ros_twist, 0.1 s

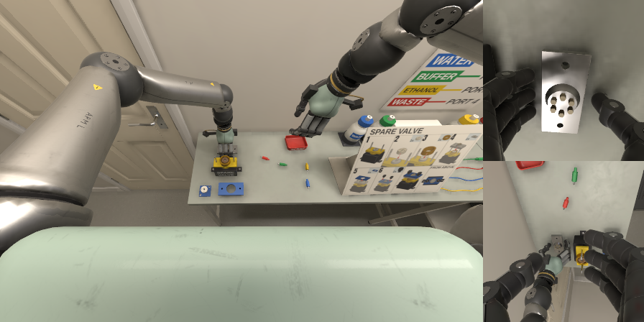R 467 -177 314, 20 24 -95, -98 3 -19, 44, tips 0 -32 145, 23 30 146, 0 30 146, -23 30 146. L 573 71 18, -2 0 -100, 100 1 -2, 61, tips 0 40 145, 23 -38 147, 0 -38 147, -23 -38 146. Base. Head 0 60. Camera 121 -2 679, 50 0 -87, 0 -100 0

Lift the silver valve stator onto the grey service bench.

right_twist: {linear: {x: 0.000, y: 0.000, z: 0.000}, angular: {x: 0.00, y: 0.00, z: 0.00}}
right_gripper: {position: 0.045}
right_thumb: {thumb_x: 0.000, thumb_y: 0.000, thumb_z: 0.000}
right_index: {index_x: 0.000, index_y: 0.000, index_z: 0.000}
right_middle: {middle_x: 0.000, middle_y: 0.000, middle_z: 0.000}
right_ring: {ring_x: 0.000, ring_y: 0.000, ring_z: 0.000}
left_twist: {linear: {x: 0.000, y: 0.001, z: 0.042}, angular: {x: 0.00, y: 0.00, z: 0.00}}
left_gripper: {position: 0.067}
left_thumb: {thumb_x: 0.000, thumb_y: 0.010, thumb_z: 0.003}
left_index: {index_x: 0.000, index_y: 0.000, index_z: 0.000}
left_middle: {middle_x: 0.000, middle_y: 0.000, middle_z: 0.000}
left_ring: {ring_x: 0.000, ring_y: 0.000, ring_z: 0.000}
cmd_vel: {linear: {x: 0.000, y: 0.000}, angular: {z: 0.00}}
head: {pan: 0.00, tilt: 0.00}
